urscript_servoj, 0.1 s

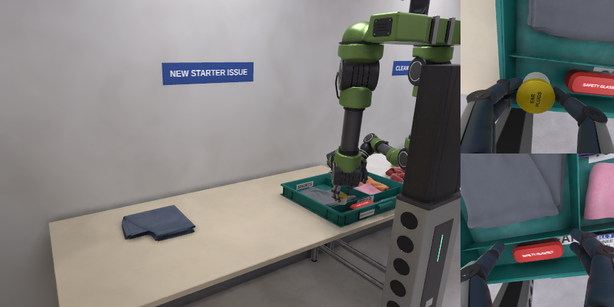R joints 25 -5 99 42 -103 76, 426 -295 150, 8 2 -100, -11 -99 -3, 105, tips 0 -62 145, 12 60 147, -12 60 147. L joints -43 1 89 32 -63 125, 361 -114 120, 0 0 -100, 0 -100 0, 44, tips 0 30 145, 12 -31 146, -12 -31 146. Torso joints 836. Base. Camera -690 1209 815, 82 -50 -28, -53 -85 0
servoj([0.4368, -0.0802, 1.7316, 0.7287, -1.7898, 1.3247]) # right
rq_move(43) # right
set_thumb([0.000, -0.062, 0.145]) # right
set_index([0.012, 0.060, 0.147]) # right
set_middle([-0.012, 0.060, 0.147]) # right
servoj([-0.7564, 0.0114, 1.5534, 0.5515, -1.1083, 2.1887]) # left
rq_move(167) # left
set_thumb([0.000, 0.030, 0.145]) # left
set_index([0.012, -0.031, 0.146]) # left
set_middle([-0.012, -0.031, 0.146]) # left
set_torso([0.836])
set_base([0.000, 0.000, 0.0000])

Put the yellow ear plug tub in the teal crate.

servoj([-0.7792, 0.0186, 1.5088, 0.5556, -1.0699, 2.1807]) # left
rq_move(197) # left
set_thumb([0.000, 0.025, 0.143]) # left
set_index([0.012, -0.027, 0.145]) # left
set_middle([-0.012, -0.025, 0.145]) # left
